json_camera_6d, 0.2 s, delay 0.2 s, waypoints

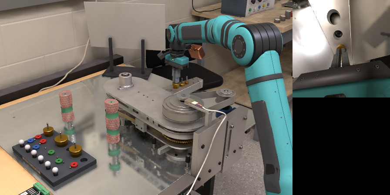R 139 -82 1595, 0 90 44, -64 -34 68, 5. Base. Camera 730, 0 -90 -45
{"arm": {"position": [0.139, -0.082, 1.595], "rotation": [-0.765, 0.284, -0.578, -0.645, -0.340, 0.685], "gripper": 0.005}, "base": [0.000, 0.000, 0.000]}

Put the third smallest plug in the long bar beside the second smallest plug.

{"arm": {"position": [0.139, -0.070, 1.600], "rotation": [-0.765, 0.285, -0.578, -0.644, -0.340, 0.685], "gripper": 0.000}, "base": [0.001, 0.001, 0.000]}
